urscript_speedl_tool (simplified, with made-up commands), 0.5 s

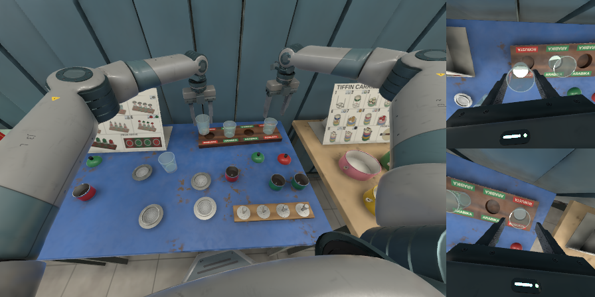R 254 452 623, 0 100 0, 98 0 22, 82. L -99 460 573, 0 100 -1, 97 0 23, 67. Base. Head -13 49. Camera 595, 0 76 66, 100 0 0

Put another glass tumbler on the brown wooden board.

right: speedl(in_tool([0.000, -0.001, 0.000, 0.00, 0.00, 0.00]), a=5)
right: rq_move(92)
left: speedl(in_tool([0.009, 0.033, 0.019, 0.00, 0.00, 0.00]), a=5)
left: rq_move(137)
set_base([0.000, 0.000, 0.000])
set_head([0.00, 0.00])
